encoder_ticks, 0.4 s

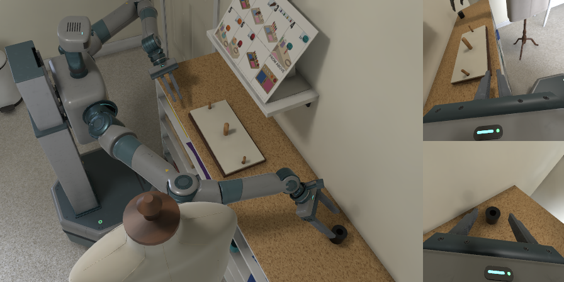R joints 118 74 -120 61 -114 51 -136, 666 -902 95, 53 -56 -64, -72 -69 0, 90. L joints 95 30 -85 137 -109 48 22, 416 -107 89, 11 -77 -63, -98 2 -21, 18. Torso joints 462. Base. Camera -31 -1242 1357, 30 53 -79, 89 -45 3
3393,2884,683,2744,752,2624,495,90,3133,2384,1086,3609,808,2592,2294,18,462,0,0,2048

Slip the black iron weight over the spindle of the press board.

3288,2866,671,2697,678,2470,606,90,3132,2384,1086,3610,806,2592,2295,18,462,0,0,2048
